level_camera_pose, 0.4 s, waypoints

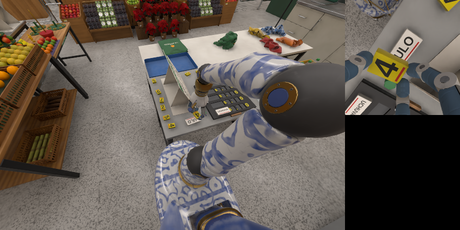R 131 537 378, -1 100 0, -43 -1 90, 36, tips 0 -49 147, 12 7 149, -12 7 148. Base. Camera 670, 0 84 55, 100 0 0
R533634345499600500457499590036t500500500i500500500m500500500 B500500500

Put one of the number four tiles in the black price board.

R545637352501600500526499597021t500504500i498497499m502497499
